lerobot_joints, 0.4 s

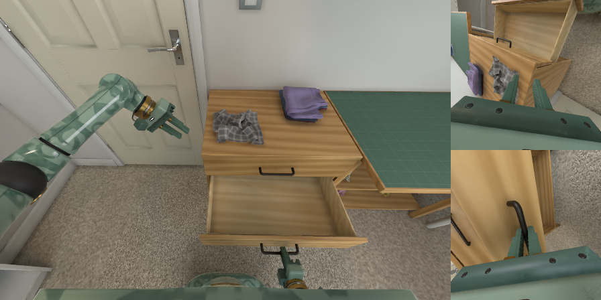R joints 6 36 -84 79 -47 -75 61, 252 -226 560, 83 -1 -56, -56 1 -83, 11. L joints 63 36 -49 79 121 -95 58, 564 151 910, 0 -64 -76, 1 76 -64, 30. Torso joints 296. Base. Head 0 52. Camera 159 1 1325, 62 0 -78, 0 -100 0
{"right_j1.pos": 5.8, "right_j2.pos": 35.8, "right_j3.pos": -84.3, "right_j4.pos": 79.3, "right_j5.pos": -46.6, "right_j6.pos": -74.6, "right_j7.pos": 61.2, "right_grip.pos": 10, "left_j1.pos": 62.9, "left_j2.pos": 35.8, "left_j3.pos": -49.1, "left_j4.pos": 79.3, "left_j5.pos": 121.1, "left_j6.pos": -94.8, "left_j7.pos": 57.9, "left_grip.pos": 27, "t1.pos": 296.4, "forward.pos": 0.0, "left.pos": 0.0, "turn_left.pos": 0.0, "pan.pos": 0.1, "tilt.pos": 51.6}

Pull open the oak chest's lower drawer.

{"right_j1.pos": 4.6, "right_j2.pos": 36.0, "right_j3.pos": -84.6, "right_j4.pos": 79.1, "right_j5.pos": -46.9, "right_j6.pos": -75.1, "right_j7.pos": 61.4, "right_grip.pos": 0, "left_j1.pos": 63.0, "left_j2.pos": 35.9, "left_j3.pos": -49.1, "left_j4.pos": 79.5, "left_j5.pos": 121.1, "left_j6.pos": -94.8, "left_j7.pos": 58.0, "left_grip.pos": 27, "t1.pos": 296.2, "forward.pos": 0.2, "left.pos": 0.0, "turn_left.pos": 0.0, "pan.pos": 0.1, "tilt.pos": 51.7}
